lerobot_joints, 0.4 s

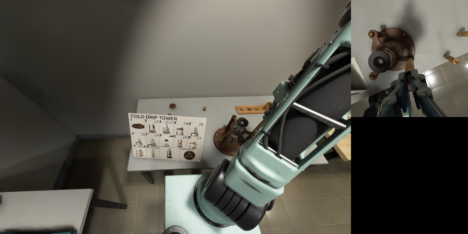R joints 39 21 -7 111 4 48 -38, 342 -313 1056, 0 1 -100, -18 -98 -1, 8. Torso joints 449. Base. Camera -8 132 1575, 58 -2 -82, -4 -100 0
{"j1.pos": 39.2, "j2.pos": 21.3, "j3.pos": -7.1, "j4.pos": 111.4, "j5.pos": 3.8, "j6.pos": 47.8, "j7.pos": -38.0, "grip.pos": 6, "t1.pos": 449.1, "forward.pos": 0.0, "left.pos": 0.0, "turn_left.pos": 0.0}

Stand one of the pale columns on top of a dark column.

{"j1.pos": 39.3, "j2.pos": 22.7, "j3.pos": -7.0, "j4.pos": 111.6, "j5.pos": 4.1, "j6.pos": 46.2, "j7.pos": -38.1, "grip.pos": 0, "t1.pos": 449.1, "forward.pos": 0.0, "left.pos": 0.1, "turn_left.pos": 0.0}
